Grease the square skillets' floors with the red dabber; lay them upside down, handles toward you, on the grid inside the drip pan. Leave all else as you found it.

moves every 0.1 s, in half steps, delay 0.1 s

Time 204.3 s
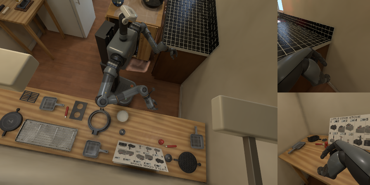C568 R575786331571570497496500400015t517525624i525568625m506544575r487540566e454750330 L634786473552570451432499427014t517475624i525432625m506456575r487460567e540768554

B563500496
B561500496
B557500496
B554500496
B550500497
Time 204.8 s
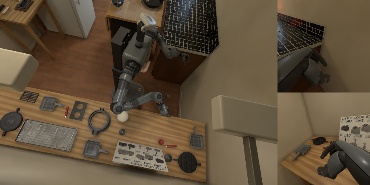C568 R604786317571570496495501400015t517525624i525568625m506544575r487540566e484750318 L665786458551570451431499428014t517475624i525432625m506456575r487460567e572768540

B545500498
B541500498
B537500498
B532500498
B527500498
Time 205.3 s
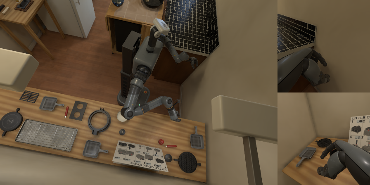C568 R624786307571570496494500400015t517525624i525568625m506544575r487540566e505750308 L686786448551570450430499428014t517475624i525432625m506456575r487460567e596768529

B522500499
B516500499
B511500500
B506500500
hold
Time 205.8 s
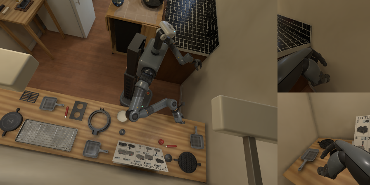C568 R633786303571570496493501400015t517525624i525568625m506544575r487540566e514750304 L695786443550570450430499428014t517475624i525432625m506456575r487460567e606768525

hold
hold
hold
hold
hold
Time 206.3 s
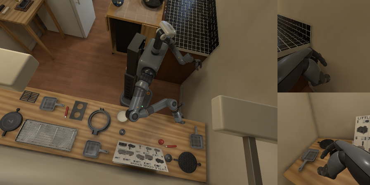C568 R632786303571570496493500400015t517525624i525568625m506544575r487540566e515750304 L695786444551570450430499428014t517475624i525432625m506456575r487460567e607768525

Re496532516
Re491564533
Re491576544
R500500500e494576550
Re498574554
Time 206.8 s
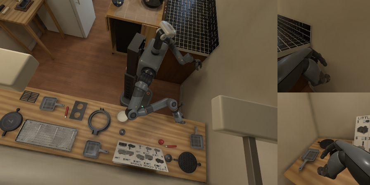C568 R633786303571570496493501400015t517525624i525568625m506544575r487540566e513761310 L695786444551570450430499428014t517475624i525432625m506456575r487460567e607768525

R501502501e502572558
Re506568562
R499500501e509564565
Re514560569
Re518556573
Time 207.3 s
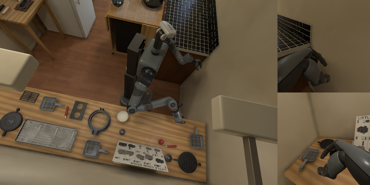C568 R632786303571570496493500400015t517525624i525568625m506544575r487540566e514780326 L695786444551570450430499428014t517475624i525432625m506456575r487460567e607768525

Re522550575
R500500500500500500500e526544576
R501500501e531538577
Re523524556
hold
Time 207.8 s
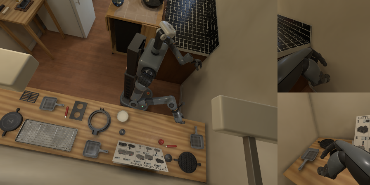C568 R632786303571570496493501400015t517525624i525568625m506544575r487540566e521793346 L695786444551570450430499428014t517475624i525432625m506456575r487460567e607768525

hold
hold
R511504500499490510500t500496500i501505500
R523506500497480523500t500490500i501510500
R528508497495476528500
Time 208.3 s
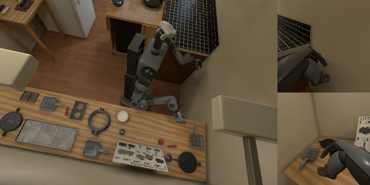C568 R634786303567574498498499400018t517523624i526570625m506544575r487540566e523794348 L695786444551570450430499428014t517475624i525432625m506456575r487460567e607768525

R528508497495476528500
R525508497495476528500i500502500
R524506495493476527500
R521508493492476526500
R521508490490476524500
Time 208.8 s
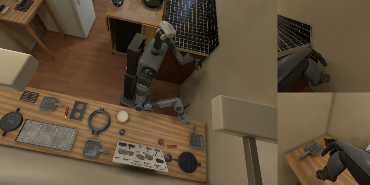C568 R641789303545589507522496402029t517515624i526578625m506544575r487540566e533790335 L695786444551570450430499428014t517475624i525432625m506456575r487460567e607768525

R521508484489476526500
R521508481488476524500
R521508481486478523500
R521510479486478523500
R521510476486476523500
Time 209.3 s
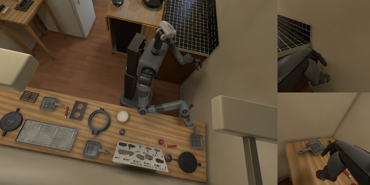C568 R646792298521598503544493411029t517515624i526578625m506544575r487540566e540784325 L695786444551570450430499428014t517475624i525432625m506456575r487460567e607768525

R522510474485476521500
R525508471480476520500
R526510470480476520500
R526510467482478519500e521470473
R528510466480478517500
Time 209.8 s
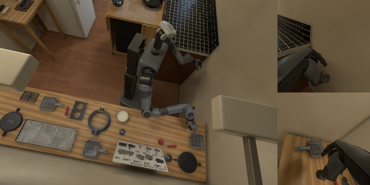C568 R652795290501599489565491425029t517515624i526578625m506544575r487540566e547777317 L695786444551570450430499428014t517475624i525432625m506456575r487460567e607768525

R532510464479476516500
R535510464478476514500
R536512463476476513500
R538512461476476513500
R540510461475476512500
